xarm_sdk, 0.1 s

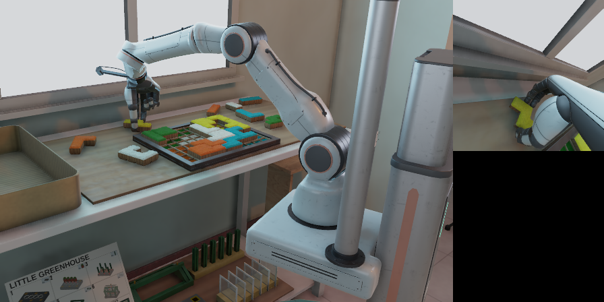R 813 -129 41, 0 0 -100, 51 -86 0, 66, tips 22 22 177, 34 109 178, 9 109 178, -14 57 94, -30 55 84. Base. Camera -276 1069 570, 47 -80 -37, -85 -52 4
arm.set_servo_cartesian([812.8, -128.8, 40.7, 180.0, 0.3, 30.9])
arm.set_gripper_position(413)
arm.move_thumb(21.6, 21.8, 176.5)
arm.move_index(33.6, 109.3, 178.2)
arm.move_middle(9.0, 109.2, 177.7)
arm.move_ring(-14.0, 56.9, 93.9)
arm.move_little(-30.4, 55.2, 84.3)
base.move(0.0, 0.0, 0.0)

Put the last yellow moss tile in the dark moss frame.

arm.set_servo_cartesian([812.4, -128.6, 39.8, 180.0, 0.3, 30.9])
arm.set_gripper_position(315)
arm.move_thumb(22.1, 32.6, 175.5)
arm.move_index(33.1, 105.1, 177.7)
arm.move_middle(9.0, 105.7, 177.3)
arm.move_ring(-14.0, 56.9, 90.9)
arm.move_little(-29.4, 55.8, 81.8)
